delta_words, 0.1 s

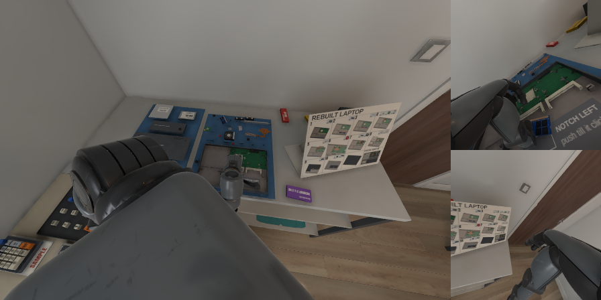R 555 231 109, 0 100 0, 74 0 68, 96, tips 17 -13 122, 29 106 123, 6 107 125, -18 107 121. L 49 624 337, 2 97 24, -7 24 -97, 19, tips 17 -22 107, 26 -70 108, 6 -44 75, -13 -41 66. Base. Head 47 55. Camera 661, 0 82 58, 100 0 0

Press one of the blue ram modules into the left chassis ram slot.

R right 0 L left 2 down 7 near 2 tipaway 3 cw 4 close 2t500500500i500500501m500500500r500500501 B500500500 E500500
